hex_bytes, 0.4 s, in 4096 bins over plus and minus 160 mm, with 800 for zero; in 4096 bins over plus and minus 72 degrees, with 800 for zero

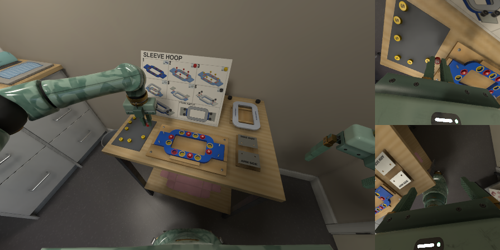R 387 316 130, 0 100 0, 81 0 -58, 110. L -175 402 368, -1 100 1, 100 1 1, 14. Base. Head -1 48. Camera 473, 0 75 66, 100 0 0

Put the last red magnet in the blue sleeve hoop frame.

8008008008008008000004E1B4A80A800800800E76800800800800800
